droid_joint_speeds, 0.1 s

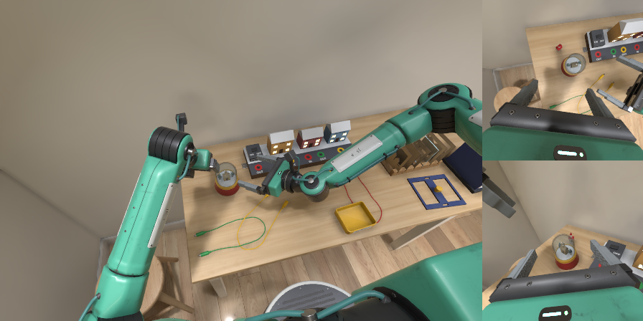R joints 76 7 -118 100 -17 -52 -69, 554 185 167, 67 67 -32, 70 -72 -3, 110. L joints 23 50 -15 117 -121 93 12, 555 346 241, 35 -18 -92, -37 -93 4, 98. Torso joints 750. Base. Camera 135 318 817, 58 -14 -81, -25 -97 -1

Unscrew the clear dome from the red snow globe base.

[-0.32, -0.37, -0.01, -0.50, 0.18, -0.31, -0.05, 0.00, 0.60, -0.42, -0.66, -0.57, -0.15, 0.47, -0.27, 0.11, 0.005, 0.000, 0.000, 0.00]
